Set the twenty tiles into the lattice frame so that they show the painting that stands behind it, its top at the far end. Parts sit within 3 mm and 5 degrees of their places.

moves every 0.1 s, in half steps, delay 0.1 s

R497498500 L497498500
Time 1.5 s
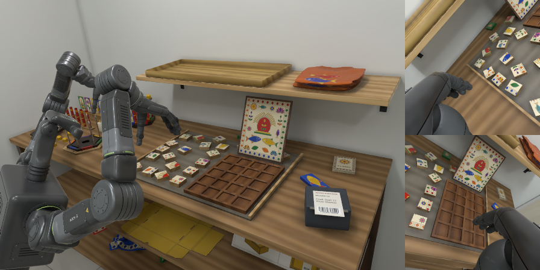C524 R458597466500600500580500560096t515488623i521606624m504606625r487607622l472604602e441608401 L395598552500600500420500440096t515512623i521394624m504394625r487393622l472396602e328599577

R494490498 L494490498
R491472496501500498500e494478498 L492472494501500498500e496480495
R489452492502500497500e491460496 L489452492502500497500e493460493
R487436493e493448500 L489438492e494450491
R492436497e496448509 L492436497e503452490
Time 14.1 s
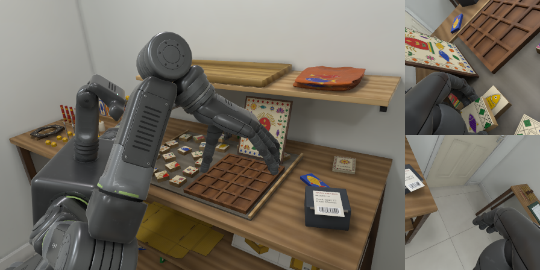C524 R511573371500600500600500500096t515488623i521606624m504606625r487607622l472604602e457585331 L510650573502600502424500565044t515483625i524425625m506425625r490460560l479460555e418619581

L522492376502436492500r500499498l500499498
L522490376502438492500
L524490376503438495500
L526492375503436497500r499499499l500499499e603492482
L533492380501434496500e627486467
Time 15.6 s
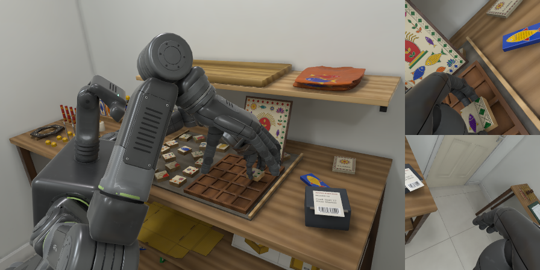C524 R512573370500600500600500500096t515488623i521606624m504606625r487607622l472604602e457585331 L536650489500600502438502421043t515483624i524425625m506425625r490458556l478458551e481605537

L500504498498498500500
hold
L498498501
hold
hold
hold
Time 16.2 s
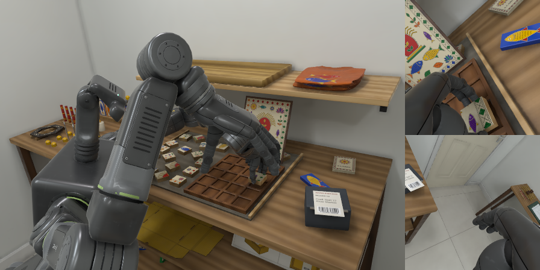C524 R511573370500600500600500500096t515488623i521606624m504606625r487607622l472604602e457585331 L537652487500600501442501419043t515483624i524425625m506425625r490458556l478458551e482604534

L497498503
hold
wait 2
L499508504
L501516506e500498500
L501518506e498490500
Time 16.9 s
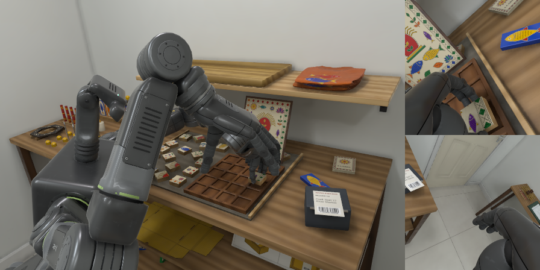C524 R511573370500600500600500500096t515488623i521606624m504606625r487607622l472604602e457585331 L537653487500600501442501419043t515483624i524425625m506425625r490458556l478458551e482604534

L499512504t501491499i499504499m500504499r500499500e499488498
L498510501t500497500i500501500m500502500
L498508500t500501500i500499500m500499500r500501500
L500504500t500501500i500499500m500499500r500501500
L498502501t500502500i500498500m500498500
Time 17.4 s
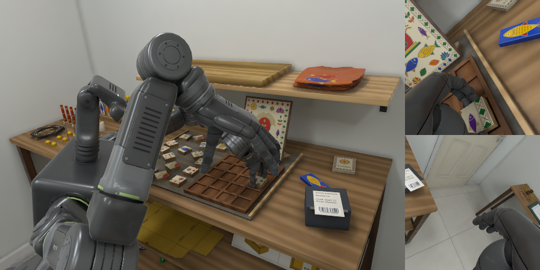C524 R511573370500600500600500500096t515488623i521606624m504606625r487607622l472604602e457585331 L538657488500600501442501419045t515484625i524424625m506424626r490458556l478458551e482603535

Lt500502500i500498500m500497500
L498496501t500504500i500496500m500496500
L498478501t500503500r500501502l500501502
L494460507500502500500t500501500r500501506l500501503e489466503
L476454540499514498500l501502506e462458546
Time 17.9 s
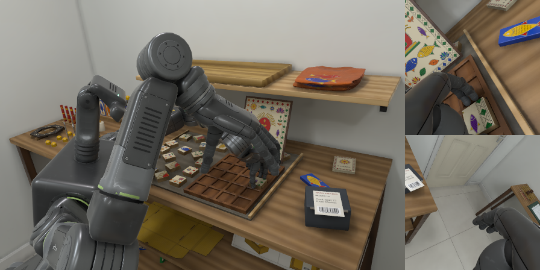C524 R511573370500600500600500500096t515488623i521606624m504606625r487607622l472604602e457585331 L538656488500600501442501419053t515488625i524420625m506419626r490459556l478458551e482603535

L457460578497528495500l500501504e432472595
L439478609495540495500r500500502l500500503e399504636
L432490621495546495500r500500502l500500502e377534645
L429496625493548494500r500500502
L429500625493546494500r500500502
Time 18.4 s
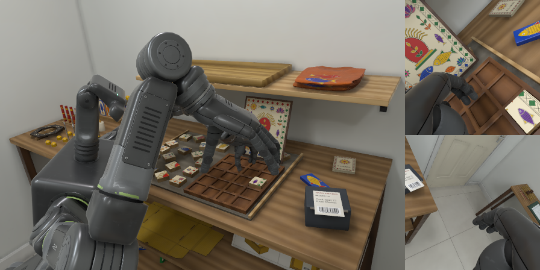C524 R511573371500600500600500500096t515488623i521606624m504606625r487607622l472604602e457584331 L527648507504600498423502436054t515488625i524419625m506419626r490459563l478460557e462599559

L429498625493546494500r500500502l501500501
L429498625493548494500r500500502
L435498626495548497500
L448498630497548497500l500501501
L486498628501550496500
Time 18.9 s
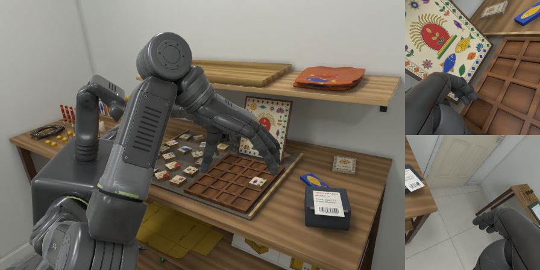C524 R511573371500600500600500500096t515488623i521606624m504606625r487607622l472604602e457585331 L510649538506599490404503472054t515488625i524419625m506419626r490460566l479460559e419617580

L527498628506552493500
L557498623508552492500
L569498615511550490500
L577500590512546495500
L580502560513538499500e597466488
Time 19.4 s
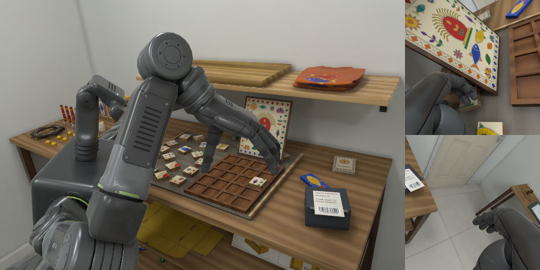C524 R512573371500600500600500500096t515488623i521606624m504606625r487607622l472604602e457585331 L517649569507599490401508515054t515488625i524419625m506419626r490460566l478461559e414619581

L573506520514528503500e597464482
L560508490513518507500
L543516475510512509500
L528520476509506506500
L513514487505502503500
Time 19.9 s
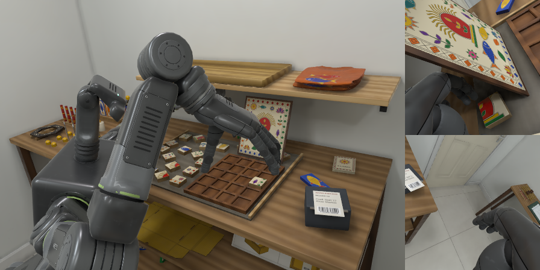C524 R512573371500600500600500500096t515488623i521606624m504606625r487607622l472604602e457585331 L534651575501600498407502538054t515488625i524419625m506419626r490460566l478461559e435612577

hold
L499498498
hold
hold
hold
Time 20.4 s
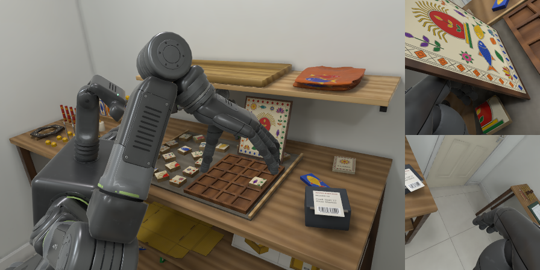C524 R511573371500600500600500500096t515488623i521606624m504606625r487607622l472604602e457585331 L535654573500600500408500539054t515488625i524419625m506419626r490460566l478461559e438612576

hold
L497496495
hold
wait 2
L500482500491500502500
L502474499484502506500
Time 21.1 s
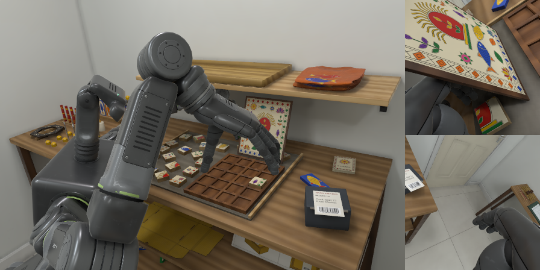C524 R511573371500600500600500500096t515488623i521606624m504606625r487607622l472604602e457585331 L535654573500600500408500539054t515488625i524419625m506419626r490460566l478461559e438612576

L501488494482502508500
L498514491484500506500
L493532488491500504500
L489532487
L491526487
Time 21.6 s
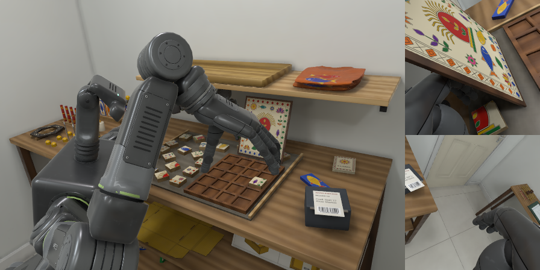C524 R512573371500600500600500500096t515488623i521606624m504606625r487607622l472604602e457585331 L535655571495599487408500539054t515488625i524419625m506419626r490460566l478461559e441613575

L492518492t500497500i500503500m500503500
L495510495t500495500i500505500m500505500
L497504495i500505500m500506500
Lt500495500i500505500m500506500
Lt500501500i500505500m500501500
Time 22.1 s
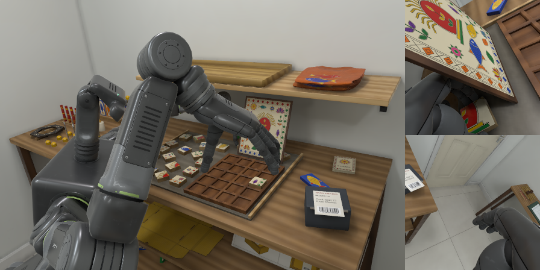C524 R511573371500600500600500500096t515488623i521606624m504606625r487607622l472604602e457585331 L534659569495599487408500539046t515485625i524423625m506423626r490460566l478461559e439614575

Lt500497499i500501499m500502499
L498496500t500492499i499502500m500503499r500500498l500500499
L504484509t501487498i499503499m500505498r500500497l501500497
L512470517i499505500
L517458525t501488498i500507499m500507498r500500497l501499497
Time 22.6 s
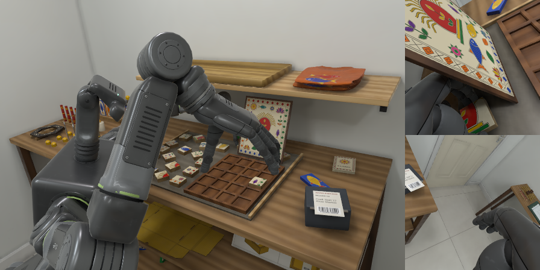C524 R511573371500600500600500500096t515488623i521606624m504606625r487607622l472604602e457585331 L534659570495599487408500539044t515484624i524424625m506424625r490460564l479461558e440614575

L514454528r500500497l501499497
L491460522500498500500
L464472514498496500500i499506499r500500497l500500498e472490514
L444484509498494501500
L436490501498494501500r500499497l500500498
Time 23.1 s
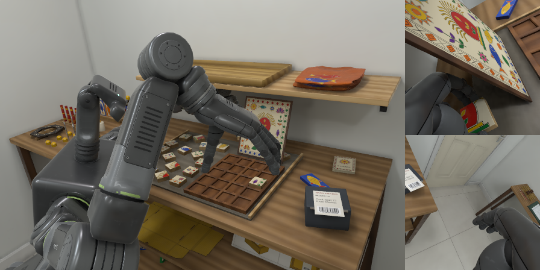C524 R512573371500600500600500500096t515488623i521606624m504606625r487607622l472604602e457585331 L534650576495599487408500538044t515483624i524425625m507425625r490460560l479460554e441611574

L425496486500490500500
L417496470500482498500
L423492443501472494500r499499498l500499499
L436490415504464491500
L446490390507458487500
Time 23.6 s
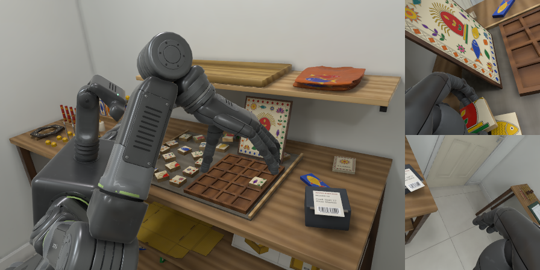C524 R511573371500600500600500500096t515488623i521606624m504606625r487607622l472604602e457585331 L516649571498599486403502526043t515483624i524425625m507425625r490459557l479460552e419617581

L453494378507452487500
L474498370504446491500m499506499r500499499l500499499
L503498367501442496500
L529498369498438501500
Re500500500 L541498372495438503500e660430468
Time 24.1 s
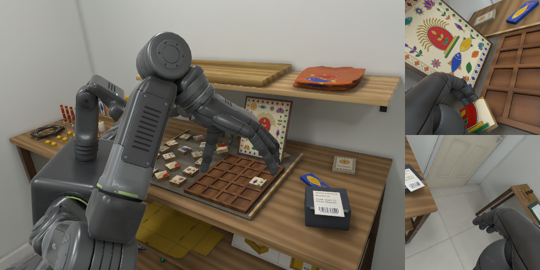C524 R511573371500600500600500500096t515488623i521606624m504606625r487607622l472604602e457585331 L509648542511599494402510483043t515483624i524425625m506425625r490458556l478458551e413619581

L544496375493438502500e672422445
L544494377491438502500e672424418
L541498380491440502500
L540500386491444502500
L531508407494454501500
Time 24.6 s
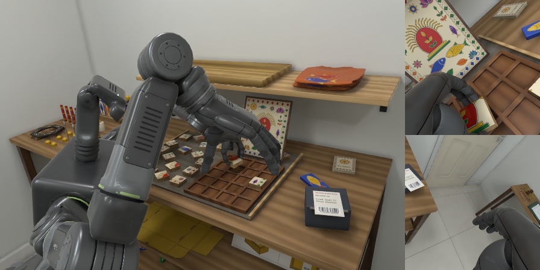C524 R512573371500600500600500500096t515488623i521606624m504606625r487607622l472604602e457585331 L520649511511599494424505436043t515483624i523425625m506425625r490457556l478458551e454603566

L519518437496470499500
L509518469498484500500
L502508490498494500500
hold
hold
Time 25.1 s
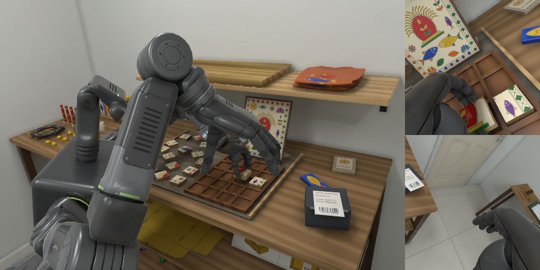C524 R511573370500600500600500500096t515488623i521606624m504606625r487607622l472604602e457585331 L525652496512599494442503419043t515483624i523425625m506425625r490457556l478458551e471601550

Lt499488499
hold
hold
L500498502
L499498504
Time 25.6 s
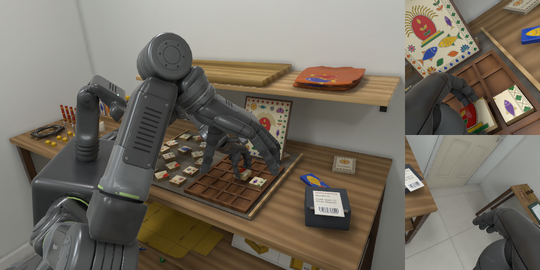C524 R511573370500600500600500500096t515488623i521606624m504606625r487607622l472604602e457585331 L525652496513599494442502419044t514483624i523425625m506425625r490457556l478458551e471601550

hold
hold
L498500500500498500500
L498502500502496499500t502488498
L498506500505496497500e507492487
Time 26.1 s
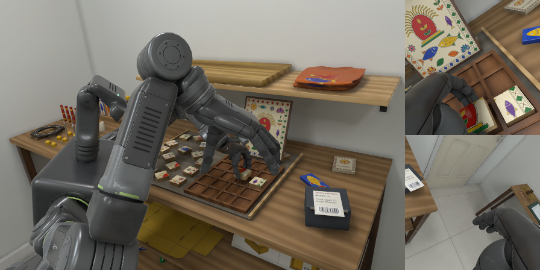C524 R511573370500600500600500500096t515488623i521606624m504606625r487607622l472604602e457585331 L525652497513599494442502418044t514483625i523425625m506425625r490457556l478458551e471601551

L496512499
L496514499
L498514501
L500512502t500491499i500504500m500505499
L498508501t500497500i500501500m500502500
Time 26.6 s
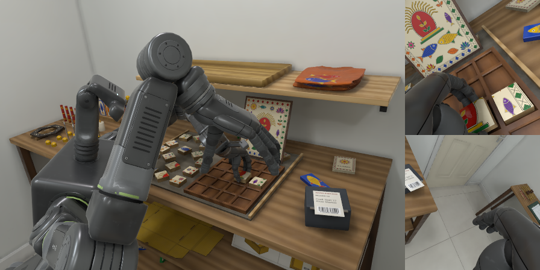C524 R511573370500600500600500500096t515488623i521606624m504606625r487607622l472604602e457585331 L525655497514599496443505418044t515483624i523425625m506425625r490457556l478458551e472601549

L498506501t500501500i500499500m500499500
L498504500t500501500i500499500m500499500
Lt500502500i500498500m500498500
Lt500502500i500498500m500498500
L498498501t500505500i500496500m500496500
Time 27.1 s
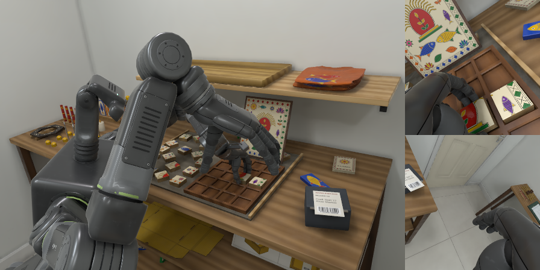C524 R511573370500600500600500500096t515488623i521606624m504606625r487607622l472604602e457585331 L525657497514599496443505418047t515485624i524423626m506423626r490457556l478458551e472602549

L498484501t500505500
L496468507t500506500
L492456533501498502500t500501500r500500503l500501503
L484458566501498504500t500499500r500501504
L478470600501498504500t500498500r500502507l501502506
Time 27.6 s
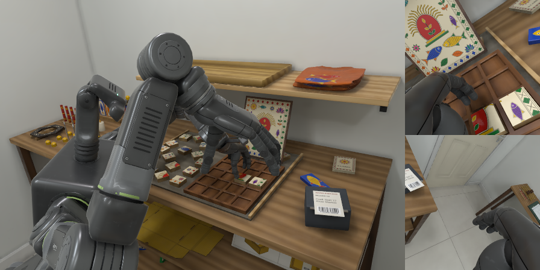C524 R512573370500600500600500500096t515488623i521606624m504606625r487607622l472604602e457585331 L524651501513599497444505417056t515490624i524419626m506419626r490458557l478459552e470600551

L473488619501500506500r500501504l500501503e421512574
L472498625502500507500t500499500l501502503e413518572
L472500625502498507500r500500502l501501503e412524565
L472498627502498507500e410530557
L472498625502498507500r500500502e412532549
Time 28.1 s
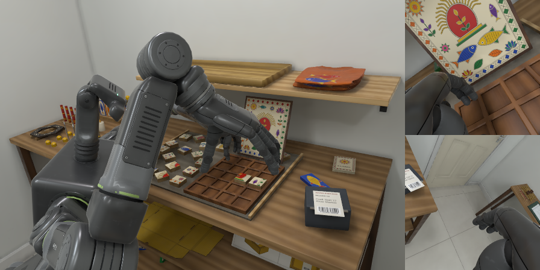C524 R511573371500600500600500500096t515488623i521606624m504606625r487607622l472604602e457585331 L518649530507600498444502417054t515488624i524419626m506419626r490459563l479461558e450603569

L472496625502498507500r500500502l500500501
L471498623502498507500
L472504617502498507500
L475510603502498507500r500501501
L484520568
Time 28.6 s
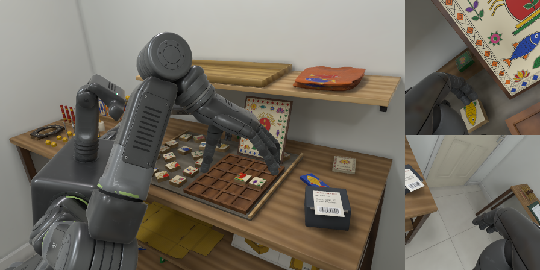C524 R511573371500600500600500500096t515488623i521606624m504606625r487607622l472604602e457585331 L511649561501600499445500416054t515488624i524419626m506419626r490459565l479461559e429612578

L492526535
L498518510
L498506501
hold
hold
hold
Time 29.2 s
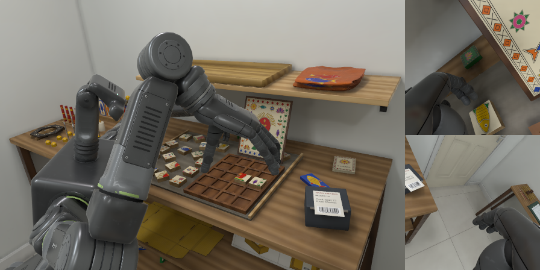C524 R511573371500600500600500500096t515488623i521606624m504606625r487607622l472604602e457585331 L509654568500600500446500416054t515488624i524419626m506419626r490460566l479461559e423615580

hold
L499496496
hold
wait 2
L501508496
L501518494
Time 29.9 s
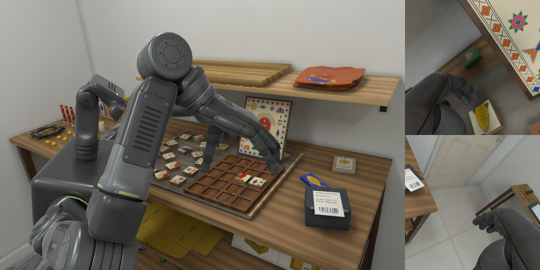C524 R511573371500600500600500500096t515488623i521606624m504606625r487607622l472604602e457585331 L509654568500600500446500416054t515488624i524419626m506419626r490460566l479461559e424615580

L501524496
L499520498t500497500i500503500m500503500
L498514500t500495500i500505500m500506500
L498508500t500495500i500505500
Lt500495500i500505500m500506500
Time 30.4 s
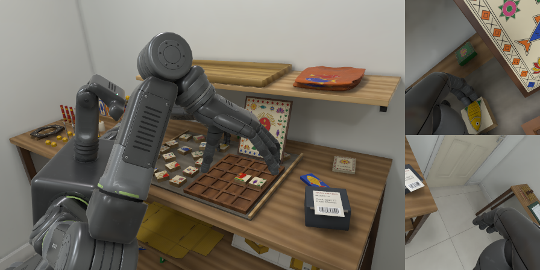C524 R511573371500600500600500500096t515488623i521606624m504606625r487607622l472604602e457585331 L510659567500600500446500416048t515485624i524423626m506423626r490460566l479461559e424616580

Lt500501500i500505500m500501500
Lt500498500i500501500m500502499
L497496497t501493499i500503499m500504498r500499498l500499499
L497480497t501487498i499504499m500505498r500500497l501500497
L498460493500502500500t501487498i499505499m500505499r500500497
L501444471500514498500i499506499m500506499r500500497l501499497
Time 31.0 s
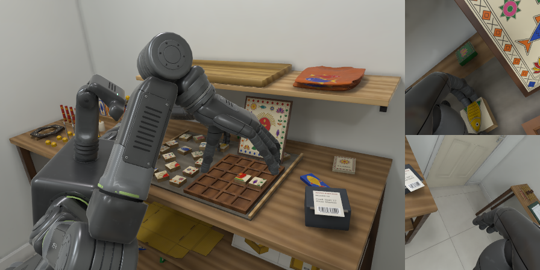C524 R511573371500600500600500500096t515488623i521606624m504606625r487607622l472604602e457585331 L509657567500600500446500416044t515484624i524425625m506425625r490460564l479461557e424616580

L503442443502530499500r500500497l501499497
L507458411502550500500r500500497
L508480389500562500500r500500497l500500498e515486497
Re498500500 L507494376500570500500e518484494
L506498374500570498500r500499497l500500498e522482493
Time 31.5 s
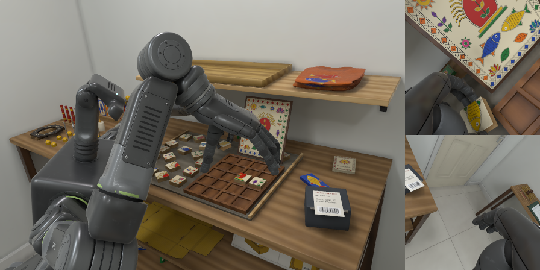C524 R511573371500600500600500500096t515488623i521606624m504606625r487607622l472604602e457585331 L511648548500600501419501441044t515484624i523425625m506425625r490460560l479460554e426613579

L507500376500568500500
L509498377498568500500
L508498374498570500500t500488498r499499499l500499499
L507498376499570498500
L507498376499570498500e557480477
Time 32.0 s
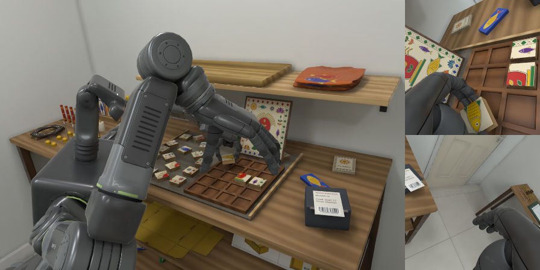C524 R511573371500600500600500500096t515488623i521606624m504606625r487607622l472604602e457584330 L514648517501600501400501497043t515484624i523425625m506425625r490459557l479460552e435609576

L507498376498570500500r500499499l500499499e560478471
L508500383498566500500e564480466
L507504395498558500500e562486464
L505512421498544500500e548492470
L503516451498528500500
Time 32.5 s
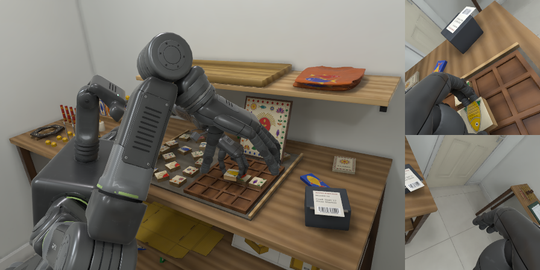C524 R512573370500600500600500500096t515488623i521606624m504606625r487607622l472604602e457584331 L516649488501600500414501551043t515484624i523425625m506425625r490458556l478458551e450604569

L501512478
L499504494
hold
hold
hold
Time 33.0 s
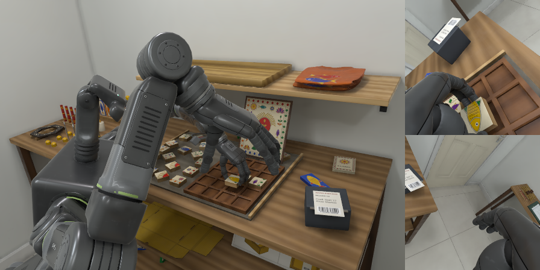C524 R511573370500600500600500500096t515488623i521606624m504606625r487607622l472604602e457584331 L516652484501600499418502558043t515484624i523425625m506425625r490458556l478458551e454604566

hold
L500500502
hold
hold
L498496501
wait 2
L496502499497502495500
L495506497496504493500
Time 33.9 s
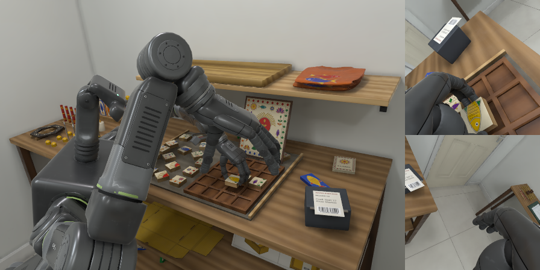C524 R511573370500600500600500500096t515488623i521606624m504606625r487607622l472604602e457584330 L516652484501600499418502558043t515484624i523425625m506425625r490458556l478458551e454604566

L497512497
L498514500
L498514500498500500500
L498510500t500491499i500504500m500505499r500499500
L498508500t500497500i500501500m500502500
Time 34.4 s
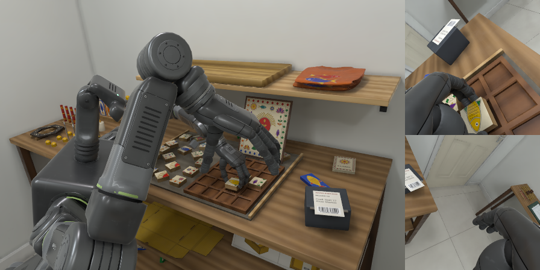C524 R511573370500600500600500500096t515488623i521606624m504606625r487607622l472604602e457584330 L516655484504600497420506559043t515484624i523425625m506425625r490458556l478458551e453607567

L498506500t500501500i500499500m500499500r500501500
L498504500t500501500i500499500m500499500r500501500
L498502500t500502500i500498500m500498500
Lt500502500i500498500m500498500
L498496501t500504500i500496500m500496500
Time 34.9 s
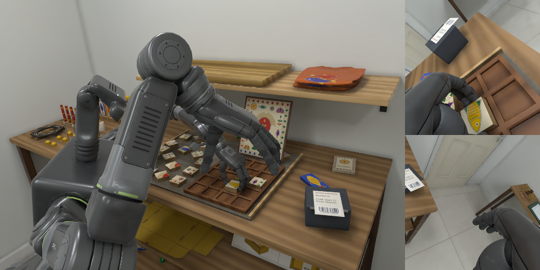C524 R511573371500600500600500500096t515488623i521606624m504606625r487607622l472604602e457584330 L516657484505600496420506559047t515486624i524423625m506423626r490458556l478458551e453608568

L498480501t500502500m500496500r500500501l500500501
L498462508r500500503l501503503
L493454539496500501500r500501503l500501504
L485458579493500504500t500501500i500498500m500498500r500501507l501502504
L481472615488502507500r500501505l500501505
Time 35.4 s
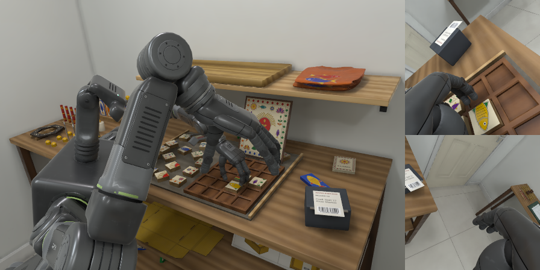C524 R512573370500600500600500500096t515488623i521606624m504606625r487607622l472604602e457584330 L515651486504600495420506559054t515488624i524419625m506419626r490459559l478460553e450607569

L477486630486502509500r500501504
L477494637486502509500r500500502l500500503
L477494637486502507500r500500502
L478494635486502507500r500500502l501500502
L478494635486500507500
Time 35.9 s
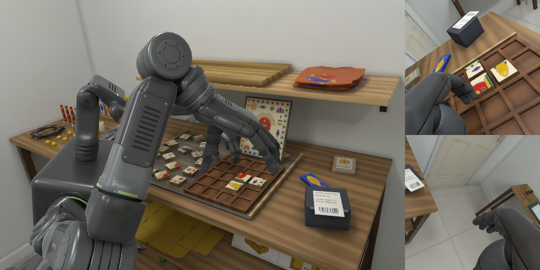C524 R511573371500600500600500500096t515488623i521606624m504606625r487607622l472604602e457584330 L510647517498599484420508559057t515489624i524418625m506417626r490460565l478461559e427615579

L482494636488500507500
L488496635488500505500
L507500633489498502500
L529504626493494496500
L549506623498492493500e546488497
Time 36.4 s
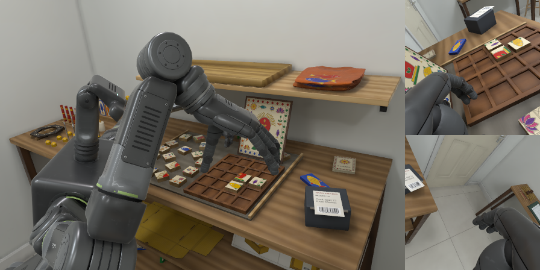C524 R511573371500600500600500500096t515488623i521606624m504606625r487607622l472604602e457584331 L507647551494596472419512557057t515489624i524418625m506417626r490460566l479461560e417619581

L559506613500492492500e566482491
L574502588506496491500e587474482
L585500557510500492500
L583498532512502493500
L568502516512504495500
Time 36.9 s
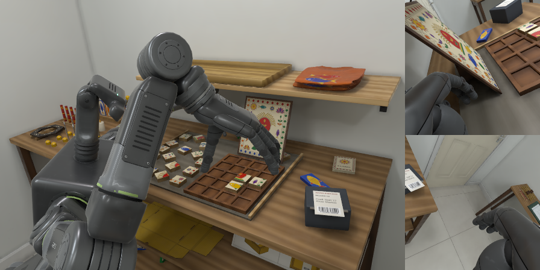C524 R511573371500600500600500500096t515488623i521606624m504606625r487607622l472604602e457585330 L524648577501596472418517554057t515489624i524418625m506417626r490460566l479461560e434614577

L550510508511502497500
L536512505507502498500
L520510503505500497500
hold
hold
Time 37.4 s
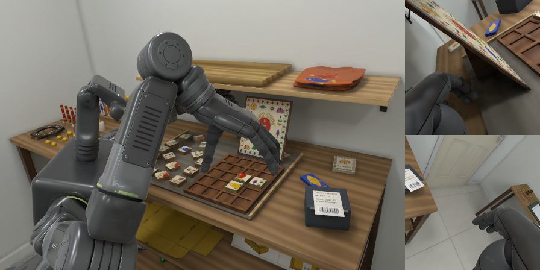C524 R511573371500600500600500500096t515488623i521606624m504606625r487607622l472604602e457584330 L536651580503597478419516557057t515489624i524418625m506417626r490460566l479461560e450614570

L499494498500500500500
L499496498
hold
hold
hold
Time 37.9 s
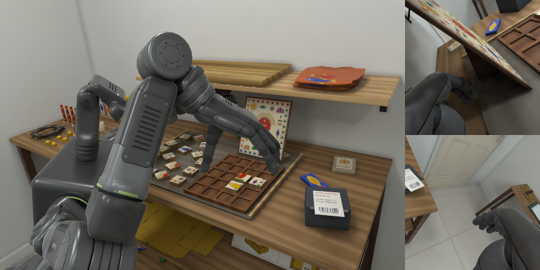C524 R511573371500600500600500500096t515488623i521606624m504606625r487607622l472604602e457584330 L536651580504598478419516557057t515489624i524418625m506417626r490460566l479461560e450614570

hold
L497494497
L497494495
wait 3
L486488497500504502500t500496500i500501500m500502499l500500499
L472482495499510504500t501492500i500504500m500504499r500500498l500499498
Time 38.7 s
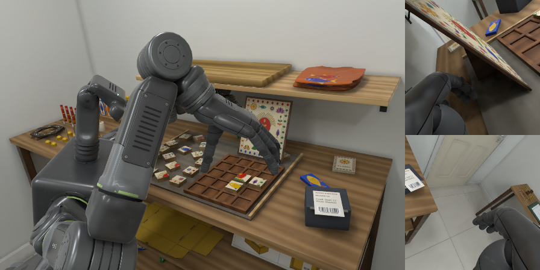C524 R511573371500600500600500500096t515488623i521606624m504606625r487607622l472604602e457584330 L536651580504598478419516557057t515489624i524418625m506417626r490460566l479461560e449614571

L459482492497516503500t500497500i500501500m500502500r499500500l500499500
L447490489497522505500t500502500m500500501r500500501l500500501
L432494482496530507500m500499500r500500501
L419496470498538508500m500499500
L413498444505546503500
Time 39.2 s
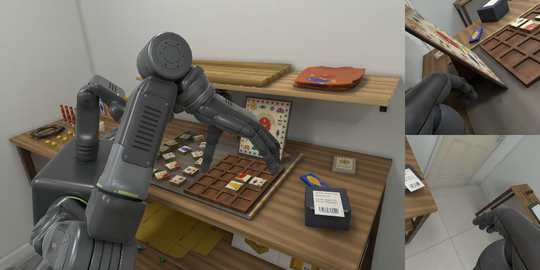C524 R511573371500600500600500500096t515488623i521606624m504606625r487607622l472604602e457584330 L525649578496597476429514569052t515487624i524419625m506419626r490460566l479461560e445613573

L414500420511552498500e436500526
L417500402514556493500
L420502396513556491500
L422504397513556489500
L424504397512556486500
